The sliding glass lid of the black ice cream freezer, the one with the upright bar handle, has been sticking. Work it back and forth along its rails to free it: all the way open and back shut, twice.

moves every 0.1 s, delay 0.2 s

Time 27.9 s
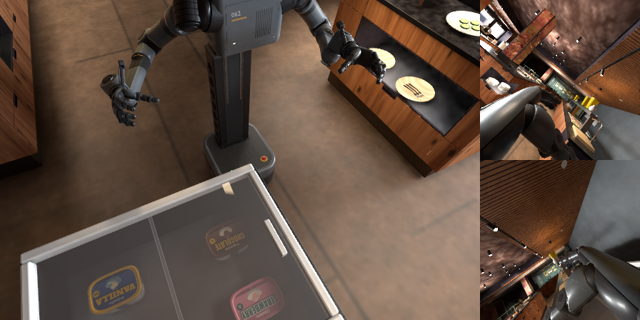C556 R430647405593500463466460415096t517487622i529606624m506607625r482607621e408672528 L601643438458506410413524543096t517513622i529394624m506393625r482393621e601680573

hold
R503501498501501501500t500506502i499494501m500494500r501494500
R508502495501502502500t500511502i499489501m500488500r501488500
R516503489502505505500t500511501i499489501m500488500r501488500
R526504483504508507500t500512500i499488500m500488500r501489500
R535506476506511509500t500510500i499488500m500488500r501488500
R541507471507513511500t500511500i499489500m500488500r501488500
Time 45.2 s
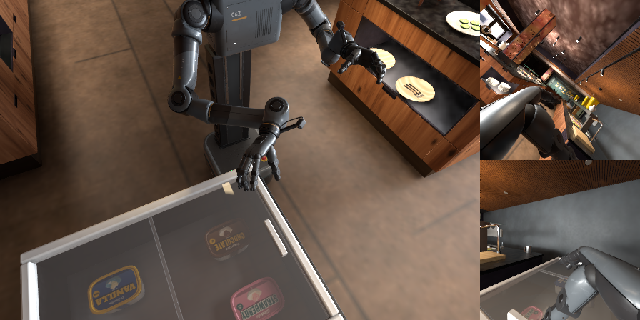C556 R519672353509568428426456449096t517487622i529604624m506607625r482607621e453671436 L601643438458506410413524543096t517513622i529394623m506393625r482393621e601680573

hold
hold
hold
hold
hold
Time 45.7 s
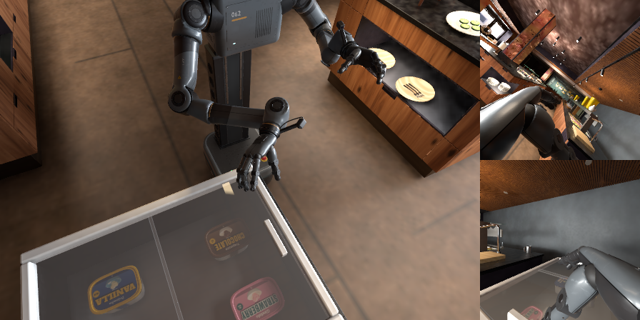C556 R519672353509568428426456449096t517487622i529604624m506607625r482607621e453671436 L601643438458506410413524543096t517513622i529394624m506393625r482393621e601680573

hold
R500500500
done
